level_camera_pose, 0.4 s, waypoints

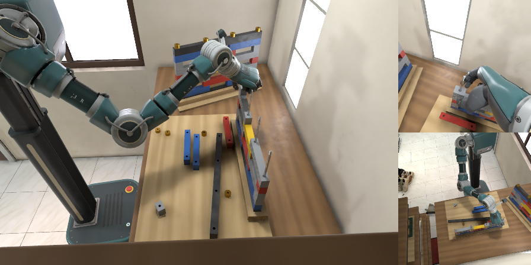R 149 517 765, 1 91 41, 100 -1 -2, 33, tips 15 23 124, 24 71 126, 6 71 125, -10 40 63, -21 39 58. Base. Camera 743, -1 70 72, 100 2 0
R537629441501591541600499498033t500500500i500500500m500500500r500500500l500500500 B500500500

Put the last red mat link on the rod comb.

R537624436500599517600500502034t500499500r500500503l500500501 B499500500
